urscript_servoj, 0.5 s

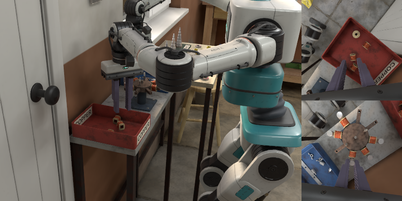R joints 106 16 -109 85 -73 78 -64, 489 -53 109, 0 0 -100, 79 62 0, 14. L joints 84 46 -83 102 86 -93 4, 468 212 88, 1 0 -100, 79 62 0, 32. Torso joints 327. Base. Camera 211 1196 619, 14 -88 -44, -98 -18 4
servoj([1.8484, 0.2806, -1.9054, 1.4760, -1.2726, 1.3544, -1.1207]) # right
rq_move(228) # right
servoj([1.4616, 0.7977, -1.4410, 1.7754, 1.5026, -1.6280, 0.0648]) # left
rq_move(192) # left
set_torso([0.327])
set_base([0.000, 0.000, 0.0000])

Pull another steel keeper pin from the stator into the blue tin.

servoj([1.8974, 0.4338, -1.8928, 1.6157, -1.3190, 1.3747, -1.2986]) # right
rq_move(255) # right
servoj([1.5649, 0.5130, -1.3742, 1.6896, 1.5662, -1.6976, 0.2685]) # left
set_base([0.000, 0.000, -0.0002])
